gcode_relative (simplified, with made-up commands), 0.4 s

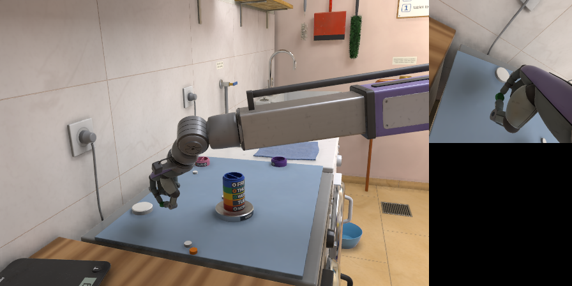R 742 387 915, 1 0 -100, 98 -19 1, 0, tips 18 33 104, 18 63 105, 6 34 80, -8 30 72, -17 32 65. Base. Camera 162 930 1307, 58 -76 -28, -80 -60 -4

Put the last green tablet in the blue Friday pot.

G91 G1 X-44.1 Y-67.3 Z36.8 A-0.1 B0.2 C-0.7 S0.1
